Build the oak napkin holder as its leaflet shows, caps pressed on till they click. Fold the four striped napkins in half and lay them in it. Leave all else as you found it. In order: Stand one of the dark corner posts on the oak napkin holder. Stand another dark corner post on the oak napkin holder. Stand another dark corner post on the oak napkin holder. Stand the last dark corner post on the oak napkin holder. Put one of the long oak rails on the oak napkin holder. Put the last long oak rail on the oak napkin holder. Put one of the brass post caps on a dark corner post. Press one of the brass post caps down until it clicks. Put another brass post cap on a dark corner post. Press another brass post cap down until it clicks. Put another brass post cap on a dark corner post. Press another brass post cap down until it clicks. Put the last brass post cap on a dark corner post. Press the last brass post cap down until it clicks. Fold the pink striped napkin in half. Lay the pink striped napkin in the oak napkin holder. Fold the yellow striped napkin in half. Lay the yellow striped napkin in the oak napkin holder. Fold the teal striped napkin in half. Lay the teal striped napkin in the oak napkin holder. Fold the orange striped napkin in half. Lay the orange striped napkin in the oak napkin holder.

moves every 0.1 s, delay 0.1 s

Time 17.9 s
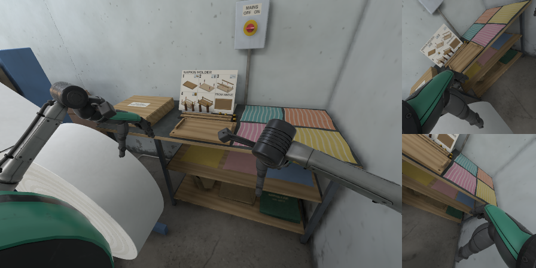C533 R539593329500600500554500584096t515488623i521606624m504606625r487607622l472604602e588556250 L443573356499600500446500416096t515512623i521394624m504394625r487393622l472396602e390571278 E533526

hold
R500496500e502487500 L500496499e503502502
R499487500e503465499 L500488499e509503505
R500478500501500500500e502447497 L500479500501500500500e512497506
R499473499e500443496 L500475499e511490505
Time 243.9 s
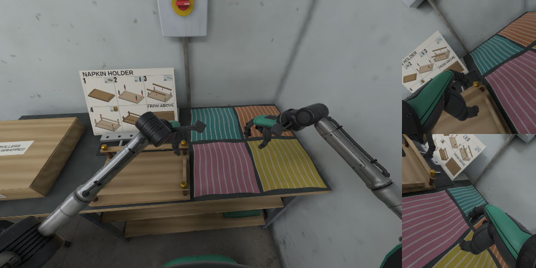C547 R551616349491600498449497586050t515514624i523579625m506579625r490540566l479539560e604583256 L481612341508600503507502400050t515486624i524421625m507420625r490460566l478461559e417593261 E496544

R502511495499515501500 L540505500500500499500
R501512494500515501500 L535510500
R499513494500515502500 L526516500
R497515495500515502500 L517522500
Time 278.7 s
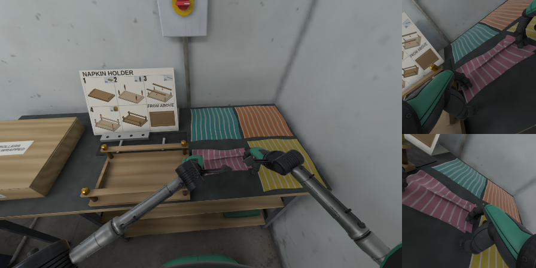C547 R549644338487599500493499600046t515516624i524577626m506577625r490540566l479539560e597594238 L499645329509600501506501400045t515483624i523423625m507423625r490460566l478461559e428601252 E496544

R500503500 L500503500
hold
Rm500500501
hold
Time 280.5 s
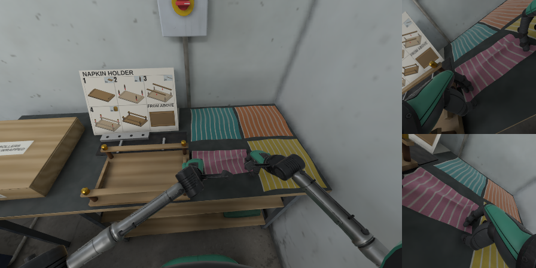C547 R550645335487599500493499600022t515528624i524557625m507572625r490540566l479539560e597594235 L499646326509600503507502400022t515471624i523436625m506432626r490460566l478461559e427601250 E496544

R500502495500500500500t500504500i500495500m500501500 L500502495t500496500i500504500m500506499
R500502495t500505500i500494500 L501502495t500496500i500504500m500506499
R501502495t500504500i500494500 L501502496t500496500i500504500m500505500
R501502496t500504500i499494499m500500501 L501502496t500496500i500505500m500505500
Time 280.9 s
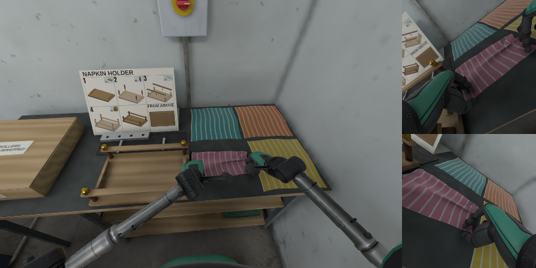C547 R550645333487599501493498600014t515534624i524552626m507574625r490540566l479539560e598594233 L499646325509600502507502400012t515466624i523441625m506437625r490460566l478461559e427602249 E496544

R500502496t500504500m500500501 L500502496t500496500i500505500m500505500
Rt500504500m499500500 Lt500496500i500505500m500506499e498499501
R500502498t500504500 Lt500496500i500505500m500507499
Rt500505500 Lt500496500i500505500
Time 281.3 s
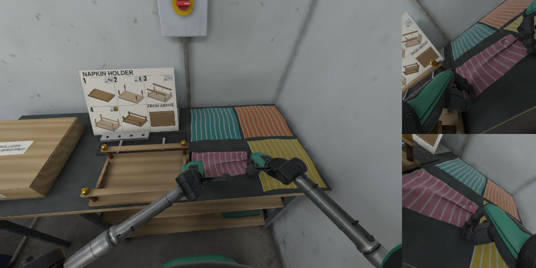C547 R550645332487599501493498600009t515538625i524548625m507577625r490540566l479539560e598593233 L499646324509600503506502400004t515461624i523446625m507439626r490460566l478461559e426601249 E496544

Rt500505500m500499500 Lt500496500i500505499m499506499
Rt500507499m500500501 Lt500495500i500505499m499506500
Rt500507499m500500501 Lt500494500m499506500
Rt500507499i500498499m500499500 Lm500506500
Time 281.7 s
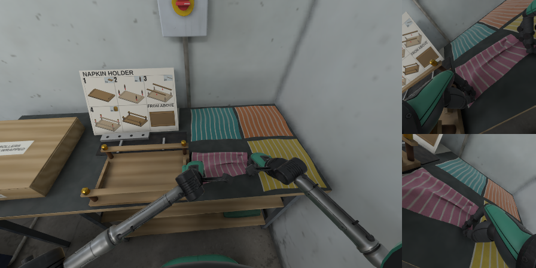C547 R550645332487599501493498600008t515540625i524549625m506577625r490540566l479539560e598593233 L499646324509600503506502400000t515459625i524450626m506443626r490460566l478461559e426601250 E496544

Ri499499500 L500503498t500495499m500507499
Rt502513494i497493497m500493498r500500499l500500499 Lm500508499
Rt503528488i495485494m499485497r500500497l500500497 Lm500508499
Rt505536481i493480490m499481494l501500497 Lt501493498i499504499m499505498
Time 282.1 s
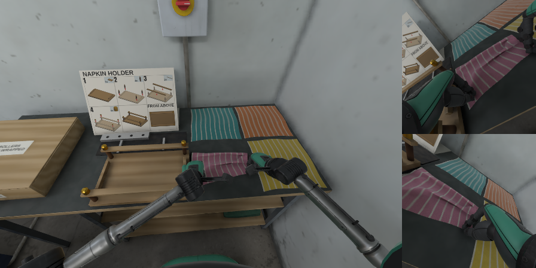C547 R550645332487599501493498600001t514546624i524550626m507574625r490540565l479539559e598593233 L499645324509600503506502400000t515457625i525450626m507446627r490460566l478461559e426601249 E496544

Rt507532483i495479490r500500497 Lt502479493i496510496m498510494r500500498l501499499
Rt509525486m500493497r500500497l501501497 Lt504467485i494516493m498516490r500500497l501499497
Ri496487493 Lt505461480i493519491m498518489
Rr500500497 Lr500500497l501500497
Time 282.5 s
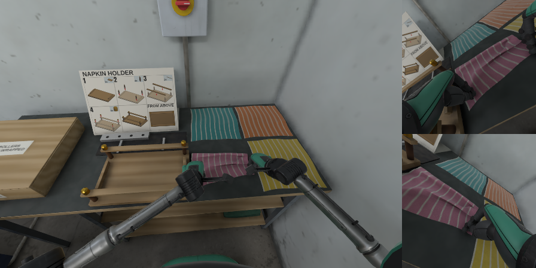C547 R550646332487599500493499600000t511557620i522543623m506565623r490540561l479540556e598593232 L499646324509600502506502400000t514453624i524452625m505448625r490460564l479460558e426601249 E496544

Rr500501497l500500498 Lt506465481r500500497l500500498
Rl500500498 Ll500500498
Rr500501497l500500498 Lt505466481r500500497l500500498
Rl500501498 Ll500499498
Rr499501498 Lr500499497l500499498
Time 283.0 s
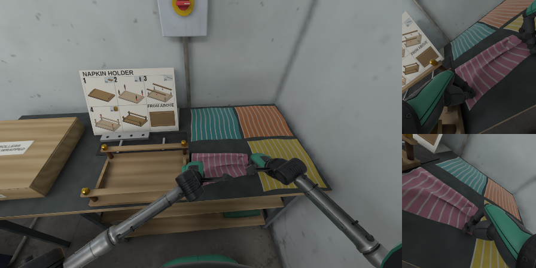C547 R550646332487599500493499600000t511557620i522542623m506566623r490541557l479540553e598593233 L499646324508600502506502400000t515451624i524452625m506449625r490460560l479460554e426601249 E496544

Rl500501499 Ll500499498
Rr499502499l500501499 Lr500499498l500499498
Lr500499498
Ll500499499
Lr499499499
Lr499499499
hold
hold
Lr500499500
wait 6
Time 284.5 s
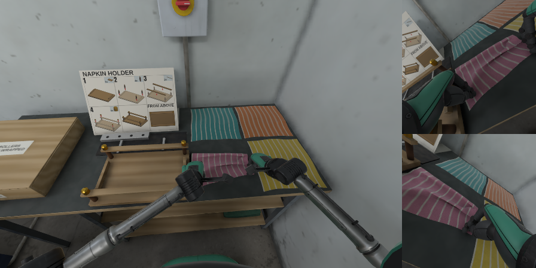C547 R550646332487599500493499600000t511557620i522543623m506566623r490543556l478542551e598593233 L499646324508600502506502400000t515451624i524452625m506449625r490457556l478458551e426601249 E496544

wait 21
R500500498
R500500496 L501501499
R501500493 L501500499
R501500492 L501499499
R501500491
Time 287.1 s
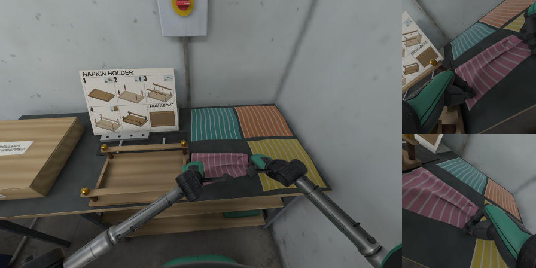C547 R550646330487599500493499600000t511557620i522543623m506566623r490543556l478542551e599593231 L499646324508600502506501400000t515451624i524452625m506449625r490457556l478458551e426601249 E496544

R501500490 L500498500
R501500490 L500497501
R500500491 L500497501
R500500491 L500497500
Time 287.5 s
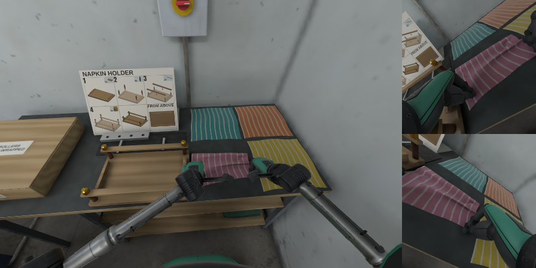C547 R550646327487599500493499600000t511557620i522543623m506566623r490543556l478542551e600592228 L499645324509600502506501400000t515451624i524452625m506449625r490457556l478458551e426601249 E496544

R501499491
R501497492 L500498500t500504501i500498500m500501500r500500501l501501501
R500495495 L500498500t501507500i501497501m499500501r500502504l501502504
R500495497 Lr500502506l501502505
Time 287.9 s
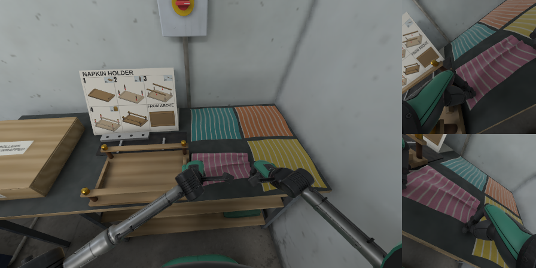C547 R550645323487599501493499600000t511557620i522543623m506566623r490543556l478542551e601591225 L499644324509600502507501400000t515452624i524451625m506448626r490457556l478458551e426601249 E496544

R500495499 L500498500m499500500r500502507l501502506
Lt501499498i500502499m500501499r500501504l500501503
Rt507513492i498495497m500495499r500501498l500501498 Lt501497498i499502499m500501499r500500501l500500501
Rt506504496i500500499m500499500 Lt502484494i498508497m499508496
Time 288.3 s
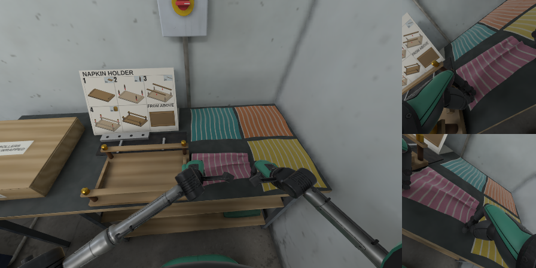C547 R550643322487599500493499600000t511557620i522543623m506566623r490543556l478542551e601590224 L499644324509600502507501400000t515457624i525449626m505448626r490460564l479461557e426601249 E496544

Rt504496501i501503501m500503502r500501498 Lt502491497i498504498m500504498r500500497l501499497
Rt503492503i502505502m500505502r500501498 Lt501497499i499502499m500501499r500500498l501500498
R500500502t503486505i503510503r500499501l500499501 L500500501t501505501i499497501m501495501r500500499l501500499
R499499503500499499500t502477506i503518503m500502501r500498504l502497504 L500500501500501501500t500515501i500489501m500487501r500500502l500500502
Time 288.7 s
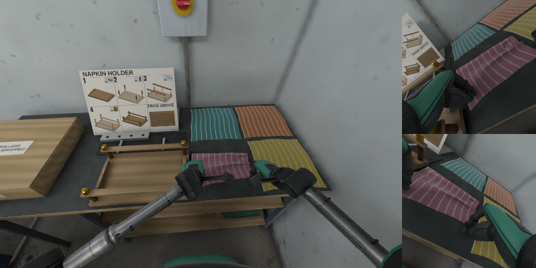C547 R550643322487599500493499600000t512556619i522544623m506568624r490544554l478543549e601590224 L499644324509600502506501400000t516454623i526450625m505450625r490459562l479460556e426601249 E496544

R499499505500498497500t502472504i503520502m500500501r500497509l501497508 L500500502500502502500t500521501i500487500m500482501r500501503l500500504
R499499506500498496500t501478502i500514499m500499500r500498507 L500499503500502502500i501483500m501485500r500501503
R499499507500498496500i499511499l500499504 L500499504499502502500i499489499r500500502l500500502
R499499507500497497500t501495500r500500502l500500502 L500500503499502503500r500500502
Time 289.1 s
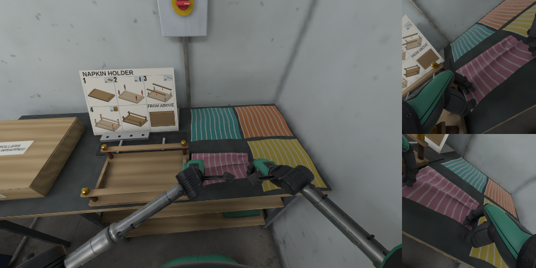C547 R550643324491600500491499600024t514528625i526564625m506571626r490541561l478540556e601591227 L499643324507600502504501400023t516473624i525436626m505433626r490460564l479461559e426601251 E496544

R499499507500497497500i500504501r500500502l500500502 L500500503500503503500
R499500507500498496500t501500500i499500501m500499500r500500502 L500499503500503502500t499500501r500500501
R498499507500498496500r500500502 L500499503500502502500
R498499506500498497500r500500502l501500501 L500499503499502502500
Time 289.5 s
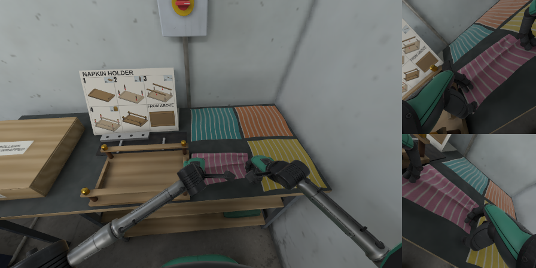C547 R550643327496600500488500599031t514524625i524570625m506570625r490541564l478540558e600592231 L499643326503600501501501400031t516476624i524431625m506431626r490460566l479460559e427600252 E496544

R499499505500498497500r500500502 L500500502500502502500
R500500504 L499500502500502502500
R500499502500499499500
hold
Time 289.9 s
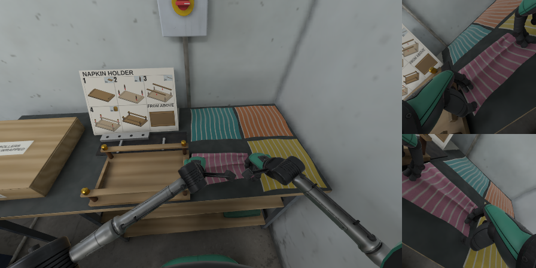C547 R550643329500600500485500599030t515524625i524569626m506569625r490540566l479540559e599592234 L499643327500600500498500400030t515476625i524430625m506431626r490460566l479460559e427600254 E496544

hold
R500500500
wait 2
R499500501t500504500i500496500m500497500 L501500500t500502500i500498500m500498500
R499500502501499500500t501506499i500497500m500498500 L502501500t500505500i500495500m500495500
R499499503501498500500t502516496i499492498m500494498r500500498l500500499 L503501500
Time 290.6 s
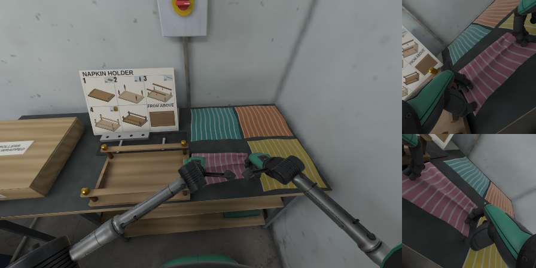C547 R550643330500600500485500599029t515525625i523568626m506569625r490540566l479540559e600592234 L499643327500600500498500400031t515476625i524430625m506430626r490460566l479460559e427600254 E496544

R500499504500497500500t500503499i500498499m500499500r500499500l500499500 L504502501
R499500505500497500500t500498500i501500500m500499500 L503503501
R499500505500497500500t499493502i501503501m500501501r500500501 L502504501501500500500
R499500504500497500500 L501504500
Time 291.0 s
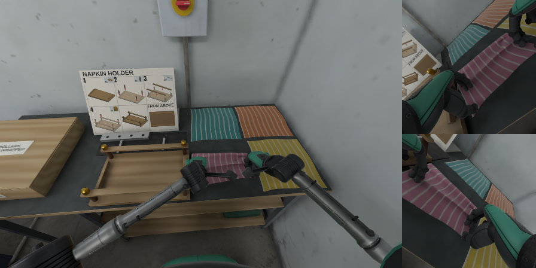C547 R549643331500600500481500598017t515532623i523564625m506565625r490540565l479539559e600592236 L500644327500600500498500400040t515481625i524426625m506426626r490460566l479460559e428600254 E496544

R499499504500497500500 L501505499
R499499503500497500500 L501504500
R500500503 L500504500
hold
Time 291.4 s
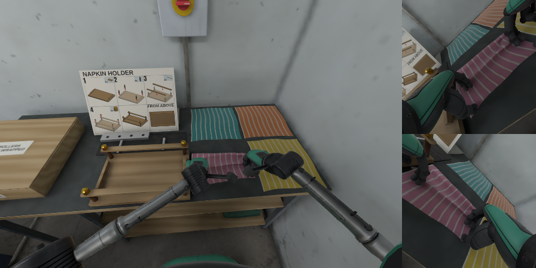C547 R549643333500600500477500597022t515528625i524565625m506566625r490540566l479539559e600592238 L501646327500600501498501400040t514481624i524426625m506426626r490460566l479460559e429600254 E496544

Lt502500500
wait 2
Lt503500500
hold
Lt502497500i500503500m500503500
Lt501495500i500505500m500506500
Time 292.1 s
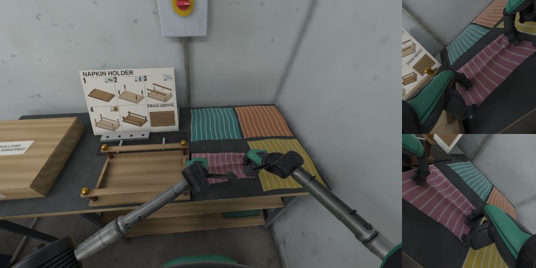C547 R549643333500600500476500597022t515528625i524565625m506566625r490540566l479539559e600592238 L501646328500600501497501400041t514481624i524426625m506426626r490460566l479460559e429600254 E496544

hold
Li500505500m500506499
Lt501495500i500505500m500506499
Li500505500m500505500
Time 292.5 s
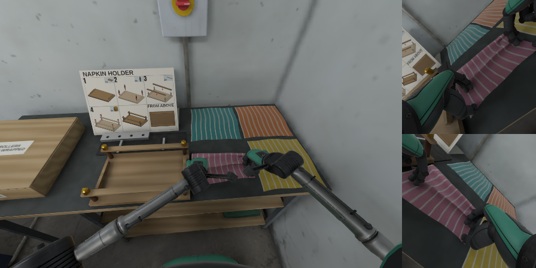C547 R549643334500600500476500597022t515528625i524565625m506566625r490540566l479539559e600592238 L501646327500600501497501400033t514480624i524431625m506432625r490460566l479460559e429600254 E496544

Lt501495500i500505500m500504500
Lt502494500i500505500m500504500
Lt502498500i500505500m500505500
Li500505500m500505500
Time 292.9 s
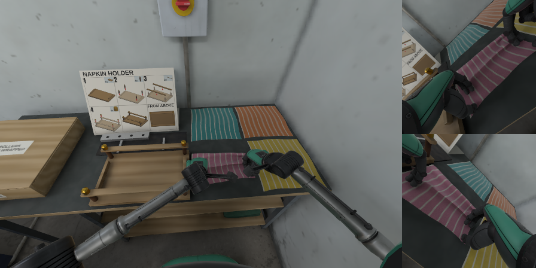C547 R549643334500600500476500597022t515528625i524565625m506566625r490540566l479539559e600592238 L501646327500600501497501400027t513480625i524438625m506437625r490460566l479460559e429600254 E496544

Li500505500m500505500
Li500505500m500505500
Li500506500m500505500
Li499506500m500505500
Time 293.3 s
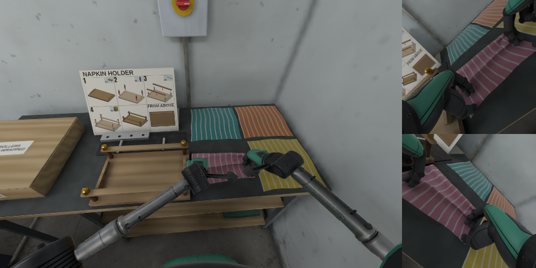C547 R549643333500600500476500597022t515528625i524565625m506566625r490540566l479539559e600592238 L501646327500600501497501400022t514480625i524444626m506444625r490460566l479460559e429600254 E496544

Li499506500m500505500
Li500506499m500505500
Li500506498m500505500
Lt501494499i500502499m500501499
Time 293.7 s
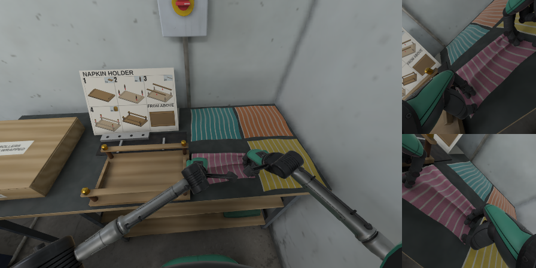C547 R549643333500600500476500597022t515528625i524565625m506566625r490540566l479539559e600592238 L501646327500600501497501400016t514480625i524449626m506449626r490460566l479460559e429600254 E496544

Lt503476495i497508497m499508495r500499499l500500499
Lt505460486i495514493m498515490r500500497l500500497
Lt507450477i493520489m498519487r500500497l501500497
Lt506464480i493518489m498515490r500500497
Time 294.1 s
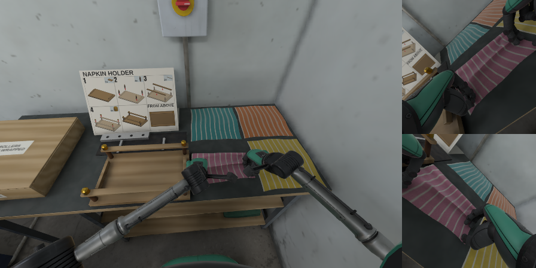C547 R549643333500600500476500597022t515528625i524565625m506566625r490540566l479539559e600592238 L501646327500600501497501400000t515463621i522457623m505458621r490460564l478460557e429600254 E496544

Lt500503503i502497501m501495505r500500503l500501503
Lt500503504r500500503
Lt500500503
R500500500 Lt500497502
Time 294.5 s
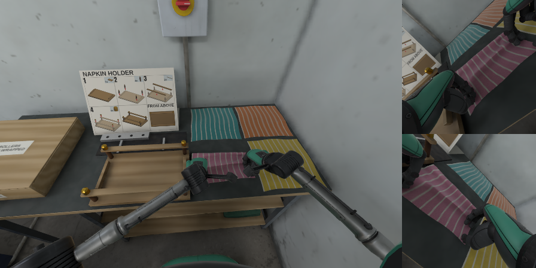C547 R549643333500600500476500597022t515528625i524565625m506566625r490540566l479539559e600592238 L501646328500600501498501400000t515463623i524453624m506455624r490460566l478461559e429600254 E496544

Lt500496501
Lt500495500
L500503500t500493500
Lt500492499
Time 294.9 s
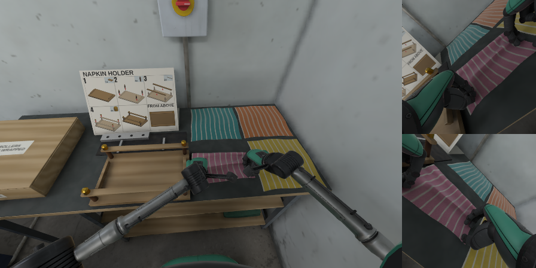C547 R549643333500600500476500597022t515528625i524565625m506566625r490540566l479539559e600592238 L501646328500600501498501400000t515461625i524452625m506454625r490460566l478461560e429600254 E496544

Lt500492499i499499501
L500500501t502480492i497506498m499508496r500500499l501499499
Lt504464481i494515493m498516490r500500497l501500497
Lt506451469i491524487m496522484l501499497
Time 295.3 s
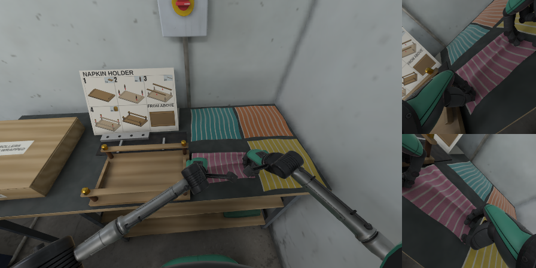C547 R549643333500600500476500597022t515528625i524565625m506566625r490540566l479539559e600592238 L500645327500600501498501400000t516457625i524450626m507453626r490460565l479461559e429600254 E496544

L500500500t505453471r500500497
Lt505458473m497516488r500500497l501500497
Lt506465476m498511492r500500497l500500498
Lt500511503i499497501m501488506r500499498
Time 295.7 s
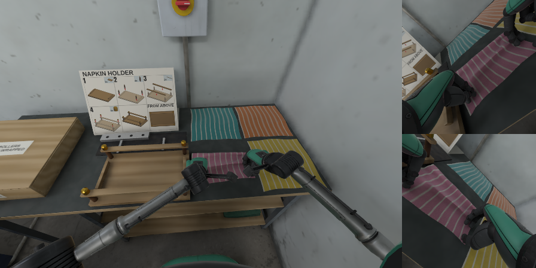C547 R549643333500600500476500597022t515528625i524565625m506566625r490540566l479539559e600592238 L500646327500600501498501400000t515445621i525453625m505462620r490460562l479461556e429600254 E496544

Lt500512504i500496500m501487505r500499501l500500501
Lt500511503m500488504r500499503l500500503
Lt500506501i500501499m500490503
Lt500502499i499503499m499494503r500499497l500499498
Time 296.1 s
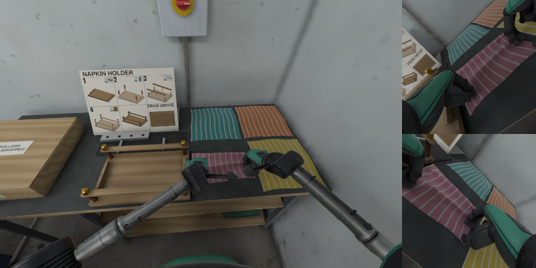C547 R549643333500600500476500597022t515528625i524565625m506566625r490540566l479539559e600591238 L500646327500600501498501400000t515447622i525450625m505459620r490459562l479461556e429600254 E496544

Lt499507501i500501500m499492504r500500497l501499498
L500499500m499492505l501499498
L500495500i501500500r499500499l500500499
L500492500t498507502m499492505
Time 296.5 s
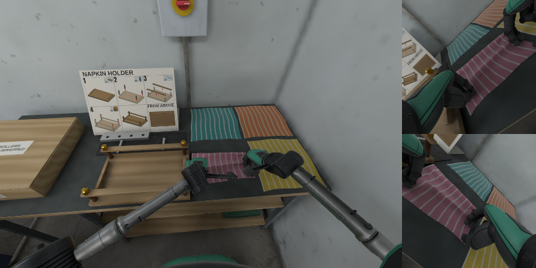C547 R549643333500600500476500597022t515528625i524565625m506566625r490540566l479539559e600592238 L500646327500600501498501400000t515447620i525450625m505458619r490459560l479460555e429600254 E496544

L500494500
Lt498507502i500499501r500500501
Li501499501l501500500
Lt497507502m498492505
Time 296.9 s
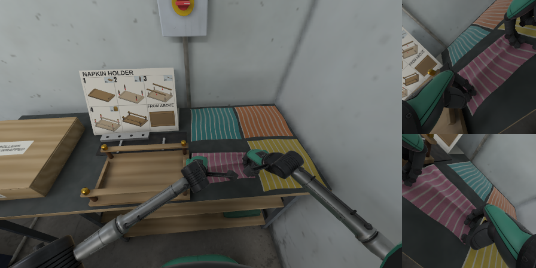C547 R549643333500600500476500597022t515528625i524565625m506566625r490540566l479539559e600592238 L500643327500600501498501400000t516448620i526450625m505458619r490459560l478460554e429600254 E496544

Lt497508502l501500501
R500500499499500500500 L500499500499501500500t497513503i501495501m498488506r500500502l500500502
R500500498498501500500 L500499501498503500500t497521503i502487502m498481506l501501503
R500500498497501499500 L499499502497504500500t496525504i502483502m498477506r500500502l501502503
R500500497497501499500 L499500502496505500500t497520502i501485501m500483502r500500502l500501503
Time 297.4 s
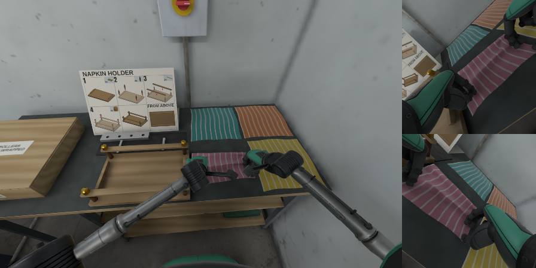C547 R549643333500600499477501597022t515528625i524565625m506566625r490540566l479539559e600592238 L501643328500600500496500400000t515454621i527446626m503450623r490459562l479460556e429600255 E496544

R501500497496502499500 L499500503495506501500i499493499r500500502
R501500496496502499500 L499500503495506501500t501503500i498498499m502497500r500500502
R501501497496501499500 L499500502497504500500t501500501i497501499r500500502
R500502497497501499500 L499502501498502500500t501499501
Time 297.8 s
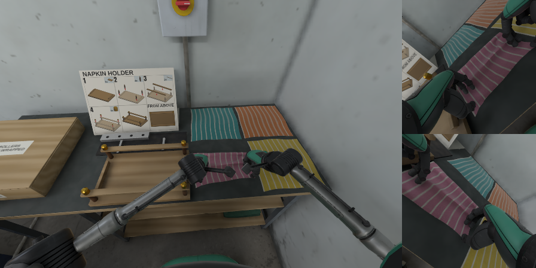C547 R549643331501600494479507598022t515528625i524565625m506566625r490540566l479539559e600592239 L500643328499600493488493401025t512474623i527433626m503434625r490459564l478461559e428599257 E496544

R500503499 L500503501499501500500t501499501m501501500r500501501
R500503500 L500503500i499501500
R500503500 Lt501499500m501501500
L500501500t501499500
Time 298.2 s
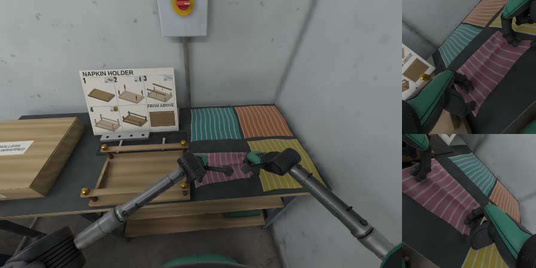C547 R550644331502600491480509598022t515528625i524565625m506566625r490540566l479539559e599592240 L500644329499600491486491401024t513473624i525434626m505434625r490460566l478461559e428598258 E496544

Lt501499500i499501499m501500500
R500500500
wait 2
R499500500 L500501500
R497501500
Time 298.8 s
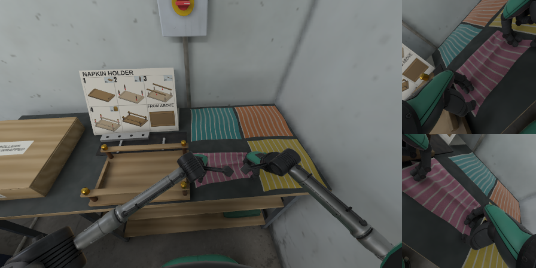C547 R549645331502600491480509598022t515528625i524565625m506566625r490540566l479539559e599592240 L500645329499600491486491401022t514472624i524435625m506434625r490460566l478461559e428598258 E496544

R496501499 L500502499
R497502498 L500503499
R499502495i500501500 L501503496
R500502492 L501502492
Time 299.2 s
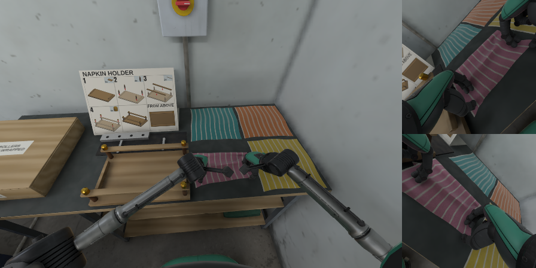C547 R548645331502600491480509598022t515528625i524564625m506565625r490540566l479539559e599593240 L500645329499600492486492401022t514472624i524435625m506435625r490460566l478461559e428598258 E496544

R501502489 L502502489i500499500
R501502488i500499500 L502502488m500501500
R502502487 L502503488
R502502487i500497500 L502503488
